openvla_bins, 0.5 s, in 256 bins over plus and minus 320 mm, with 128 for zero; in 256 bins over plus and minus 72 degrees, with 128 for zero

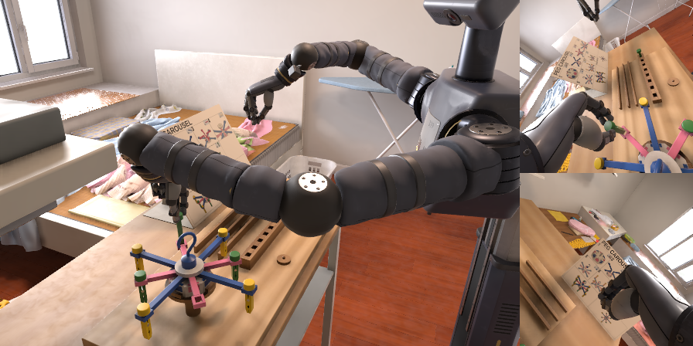R -11 -153 1161, -14 89 43, -98 -17 4, 0, tips 13 43 122, 22 50 126, 4 51 126, -12 51 122, -28 53 109. L -176 86 863, 4 91 41, -5 41 -91, 14, tips 15 -32 124, 24 -60 125, 6 -61 125, -10 -43 56, -22 -42 51. Base. Camera 1486, 0 -91 -41

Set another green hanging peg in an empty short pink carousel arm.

128 128 128 128 128 128 0 128 128 128 128 128 128 128 128 128 128 128 128 128 128 128 130 132 129 131 126 133 0 128 128 128 128 128 128 128 128 128 128 128 128 128 128 128 128 128 128
